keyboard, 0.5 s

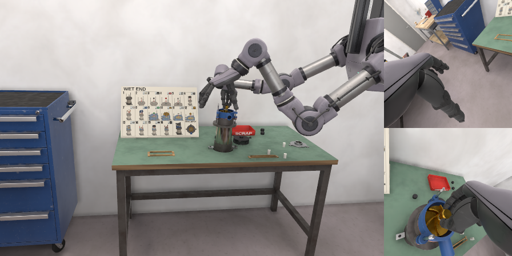R 209 390 1680, 0 100 0, 56 0 83, 21, tips 15 29 125, 22 65 125, 5 64 125, -12 43 56, -28 40 51. L 106 240 1040, 0 100 0, 98 0 -19, 96, tips 15 12 123, 26 -105 124, 5 -106 125, -16 -106 122, -40 -102 103. Base. Camera 653, 1 30 95, 100 -4 0

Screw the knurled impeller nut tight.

R> s1 q49 z6 thumb -1 -5 0 index 0 3 0 middle 0 3 0
